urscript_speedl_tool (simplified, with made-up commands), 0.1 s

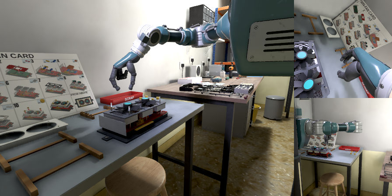R -93 92 629, 0 100 -1, -100 0 -2, 34, tips 14 22 124, 24 72 125, 6 72 125, -10 40 66, -21 39 59. Base. Camera 213, -1 22 98, 100 3 0

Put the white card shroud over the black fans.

speedl(in_tool([0.025, 0.035, 0.006, 0.01, 0.01, -0.09]), a=5)
rq_move(167)
set_thumb([0.004, 0.012, 0.000])
set_index([0.000, -0.011, 0.000])
set_middle([0.000, -0.015, 0.000])
set_ring([0.000, 0.000, 0.000])
set_little([0.000, 0.000, 0.000])
set_base([0.000, 0.000, 0.00])
